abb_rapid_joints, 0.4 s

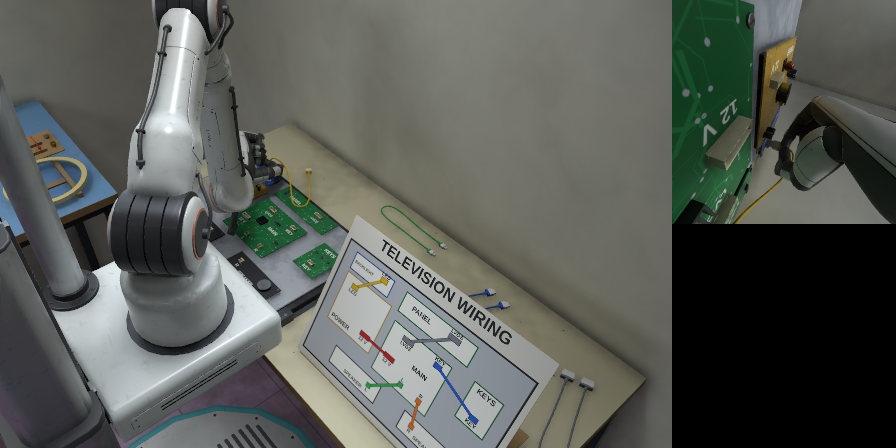R joints -46 49 129 26 -85 -49, 518 405 69, 92 9 -39, -8 100 4, 0, tips 24 58 154, 27 72 156, 9 64 89, -15 62 79, -32 60 72. Torso joints 585. Base. Camera -142 -636 967, 47 57 -67, 77 -64 0
MoveAbsJ [-45.9,49.1,129.0,26.2,-84.8,-49.4], vmax, fine, tool0;
g_MoveTo 0.0;
Set_thumb [23.8,57.9,153.9];
Set_index [26.9,72.4,155.7];
Set_middle [9.2,64.3,88.9];
Set_ring [-14.9,61.8,78.7];
Set_little [-31.7,59.9,71.6];
Set_torso [584.7];
Set_base [0.0,0.0,0.0];

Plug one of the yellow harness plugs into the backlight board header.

MoveAbsJ [-45.3,49.5,129.4,25.1,-85.2,-47.4], vmax, fine, tool0;
Set_thumb [27.9,78.6,142.4];
Set_index [31.0,53.4,143.7];
Set_middle [9.1,64.4,88.4];
Set_ring [-15.2,62.4,77.9];
Set_little [-30.8,60.0,71.9];
